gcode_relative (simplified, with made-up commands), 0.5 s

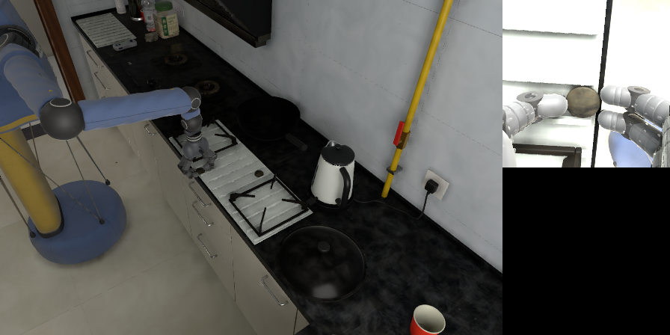R 578 -724 6, 1 0 -100, -100 -8 -1, 33, tips 0 -32 158, 15 24 160, -15 24 160. Base. Camera 208 -1867 1114, 35 65 -68, 88 -48 -1

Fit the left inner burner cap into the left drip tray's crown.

G91 G1 X0.0 Y0.0 Z0.0 A0.0 B0.0 C0.0 S24.4
M100 (thumb) 0.0 -1.3 0.1
M100 (index) 0.0 -6.9 0.0
M100 (middle) 0.0 -7.2 0.0
